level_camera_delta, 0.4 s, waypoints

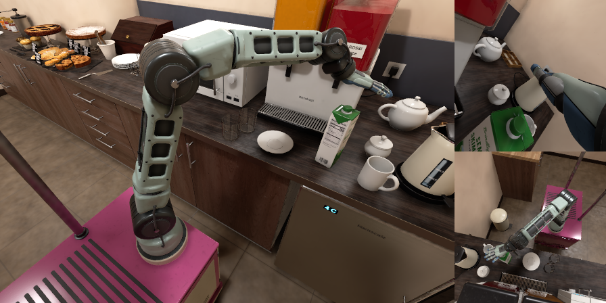R 404 353 627, 22 98 -1, 97 -22 -7, 23, tips 46 87 63, 22 118 85, 4 128 86, -15 121 82, -34 104 71. Camera 1462, 0 67 74, 100 0 0

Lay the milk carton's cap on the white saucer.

R483477498502502524501t500500500i500502497m500500500r500500500l500500501
